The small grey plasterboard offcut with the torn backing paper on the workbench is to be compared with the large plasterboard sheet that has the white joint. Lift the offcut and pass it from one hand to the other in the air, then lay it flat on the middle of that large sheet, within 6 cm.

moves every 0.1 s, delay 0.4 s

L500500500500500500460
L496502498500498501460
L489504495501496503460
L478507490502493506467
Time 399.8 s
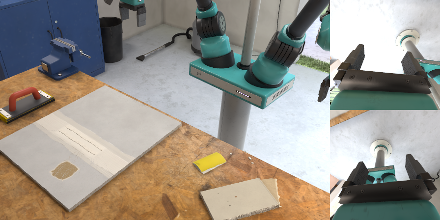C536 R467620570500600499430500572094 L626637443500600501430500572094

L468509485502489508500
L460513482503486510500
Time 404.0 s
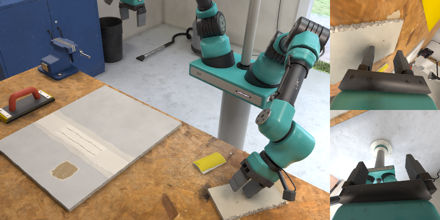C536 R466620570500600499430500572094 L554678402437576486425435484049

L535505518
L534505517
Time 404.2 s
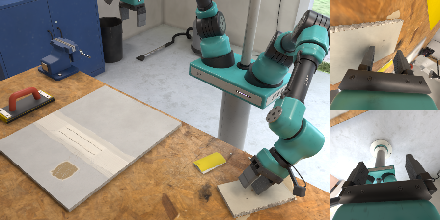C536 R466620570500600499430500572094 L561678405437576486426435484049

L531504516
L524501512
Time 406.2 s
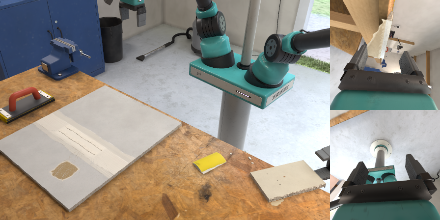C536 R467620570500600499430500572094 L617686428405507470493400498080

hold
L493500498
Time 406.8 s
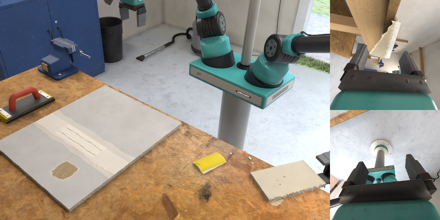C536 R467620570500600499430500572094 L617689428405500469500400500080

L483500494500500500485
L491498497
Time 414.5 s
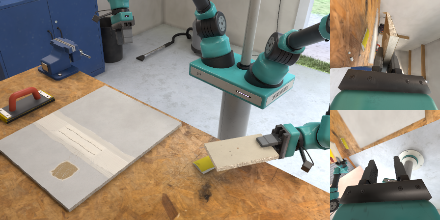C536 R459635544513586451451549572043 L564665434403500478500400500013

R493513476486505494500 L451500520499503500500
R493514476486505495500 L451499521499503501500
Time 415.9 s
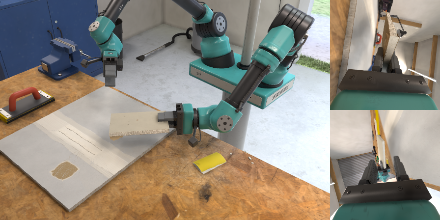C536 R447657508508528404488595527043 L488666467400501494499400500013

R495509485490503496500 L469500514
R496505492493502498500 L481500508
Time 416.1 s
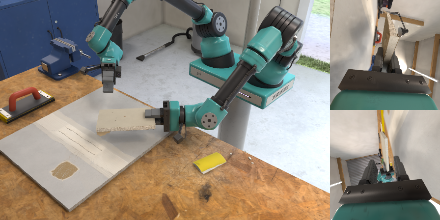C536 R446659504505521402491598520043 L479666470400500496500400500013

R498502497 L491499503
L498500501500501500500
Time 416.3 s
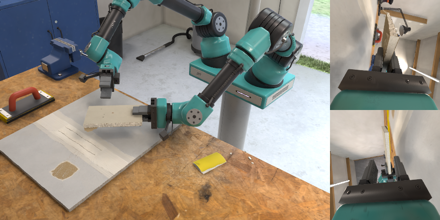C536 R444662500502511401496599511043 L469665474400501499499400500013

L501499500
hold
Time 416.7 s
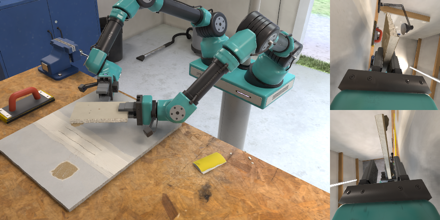C536 R442666495499501400500600501043 L459666479400500501500400500013

hold
hold
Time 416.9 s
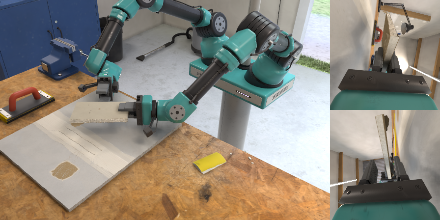C536 R442666495499500400499600500043 L459666479400501502499400500013

R500500493500500499495
R500501486
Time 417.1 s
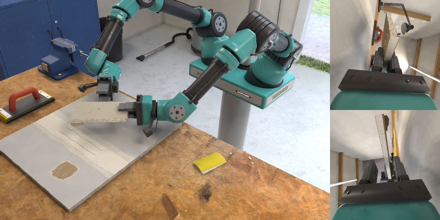C536 R442665495499500400499600500043 L459666479400501502499400500013

R501502478
R500502473500500500495
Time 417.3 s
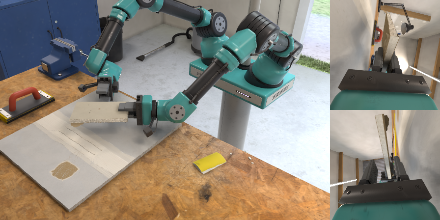C536 R442665495499500400499600500043 L459666479400501501499400500013

R500502475
R500501483
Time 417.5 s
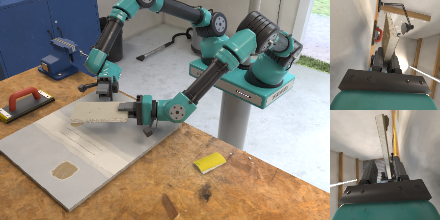C536 R442665493499500400500600500038 L459666479400501501499400500013

R500500492
hold
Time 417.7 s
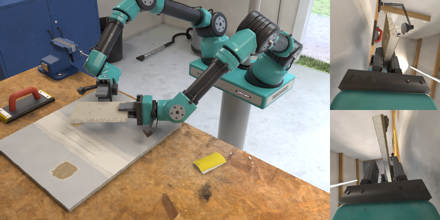C536 R442666488499500400500600500033 L459666479400501501499400500013

R500500500
R500500500500500500495
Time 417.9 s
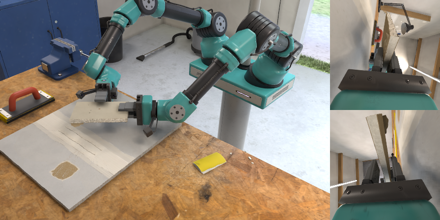C536 R442666484499500400500600500033 L459666479400501501499400500013

hold
hold
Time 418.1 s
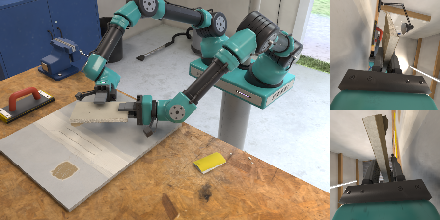C536 R442666482499500400500600500033 L459666479400501502499400500013

R500500500500500500495
hold
R500500500500500500495
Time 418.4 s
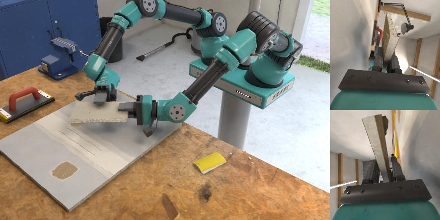C536 R442666482499500400500600500028 L459666479400501501499400500013

hold
R500500500500500500495
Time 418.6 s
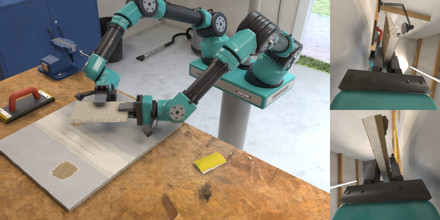C536 R442666482499500400500600500028 L459666479400501501499400500013

hold
R500500500500500501496
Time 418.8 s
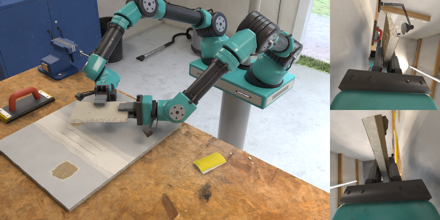C536 R442666482499500400500600500018 L459666479400501501499400500013

hold
R500501500500500501497
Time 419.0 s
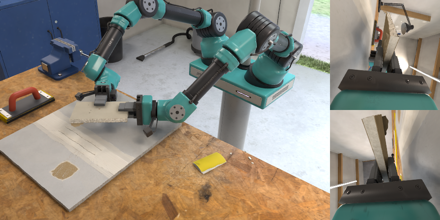C536 R442666482499500400500600500014 L459666479400501501499400500013

R500501500500500501497
R500501500500500501497
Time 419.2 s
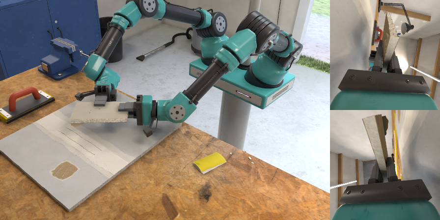C536 R442666482499500400501600500013 L459666479400501501499400500013

R500501500499500501497
R500500500499500501497
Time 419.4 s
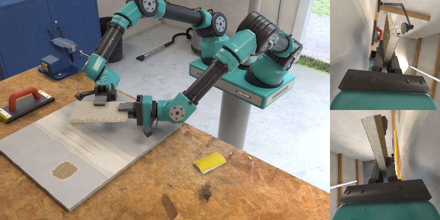C536 R442666482499500400500600500013 L459666479400500501500400500013

R500500500500500501497
R500500500500500501497
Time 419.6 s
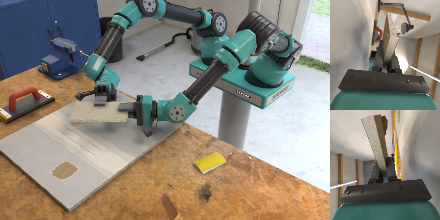C536 R442666482499501400501600501013 L459666479400500502500400500013

R500501500500500501497
R500501500500500501497
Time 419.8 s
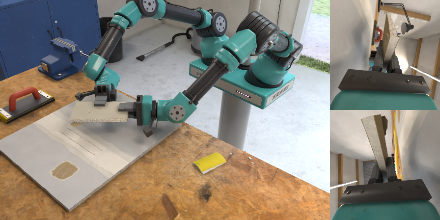C536 R442666482499500400501600500013 L459666479400500502500400501013

R500501500500500501497
R500500500500500501497
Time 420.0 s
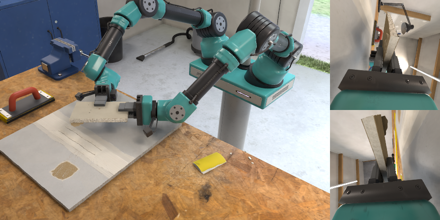C536 R442666482499500400501600500013 L459666479400500502500400500013

R500500500499500501497
R500500500499500501497 L500499500500500501514
R500501500500500501505
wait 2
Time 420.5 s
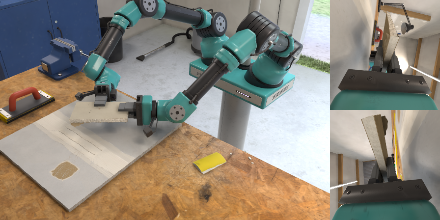C536 R442666482499500400501600500013 L459666479400500502500400500013

L502501500500500500532
L508501500
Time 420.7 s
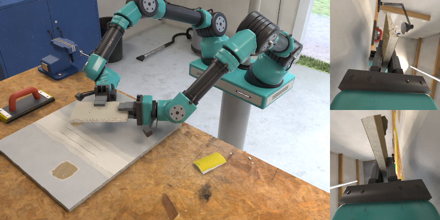C536 R442667482499500400500600500013 L459665479400500502500400500026

L516500500
L527498499
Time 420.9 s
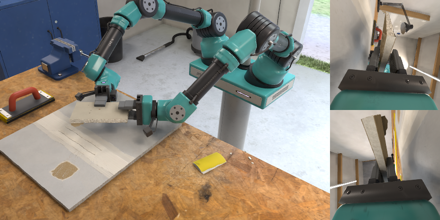C536 R442667482499500400500600500013 L459665479400500502500400500027

L537495500500500500539
R498501498503500500500 L543490500
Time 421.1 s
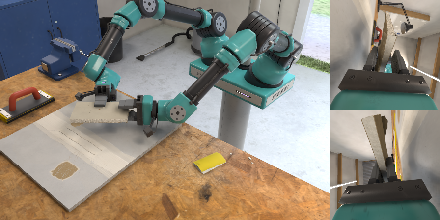C536 R442667482499500400500600500013 L460665479400500502500400500041

R496503495507500500500 L542485500
R495504493512500500500 L540482499
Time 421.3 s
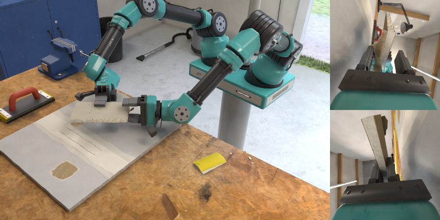C536 R442666482499500400500600500013 L464665479400500501500400500059

R493506491516500500500 L533482500
R491506491517500500500 L524486500
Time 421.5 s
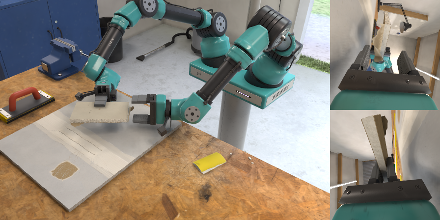C536 R442667482499501400500600501013 L473664479400500501500400500073

R491508491518500500500 L515492500
R491507492517501500500 L506496500
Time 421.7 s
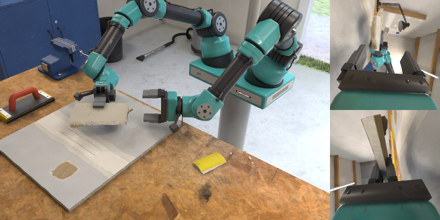C536 R441668480499511401500599511013 L484659478400500501500400500093

R491506491515501500500
R492507491512501500500
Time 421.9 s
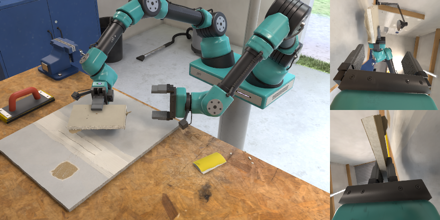C536 R439669478500523403500597523013 L490656478400500501500400500093

R493508493508501500500
R495506495504501500500
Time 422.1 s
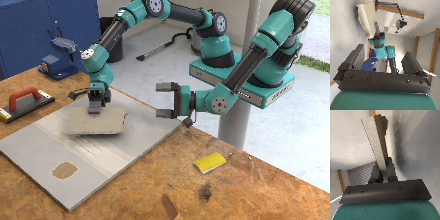C536 R436671476500535406500594535013 L492655478400500501500400500093

R496505496501500500540
R498503498501500500540
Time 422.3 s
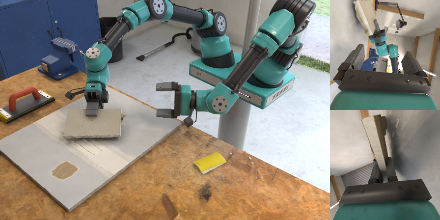C536 R434672474499544410500590544013 L492655478400500501500400500093

R500502500501500499540
R501500500500500500536
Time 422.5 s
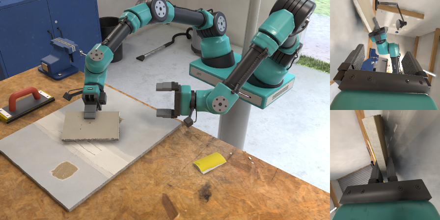C536 R433673473499547412500588547013 L492655478400500501500400500093

hold
hold
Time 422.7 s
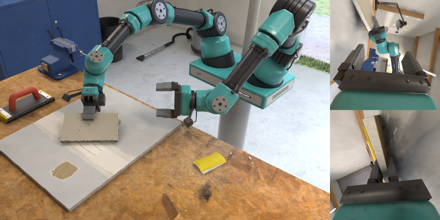C536 R433674473499547412500588547024 L492655478400500501500400500093

hold
hold
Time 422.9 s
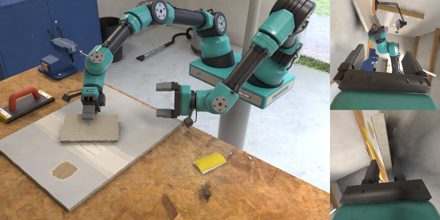C536 R433674473499547412501588547038 L492655478400500501500400500093

R500500501501500500500
R500502502505500500500
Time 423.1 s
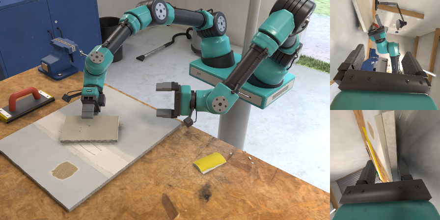C536 R433674473499547412500588547060 L492655478400500501500400500093

R500503503509500499500
R500505504514500499500
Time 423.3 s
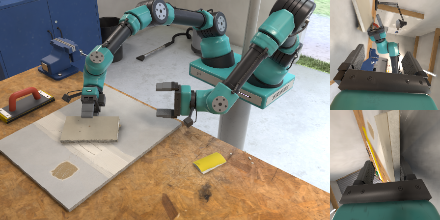C536 R433674473499547412500588547060 L492655478400500501500400500093

R500505506517501500500
R500505508515501501500
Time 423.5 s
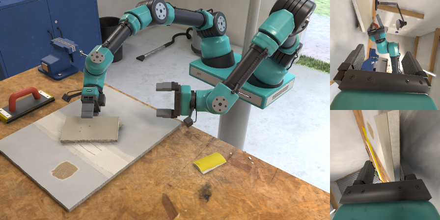C536 R433674473499548412500588548060 L492655478400500501500400500093

R499504511511500500500
R500502513506500500500
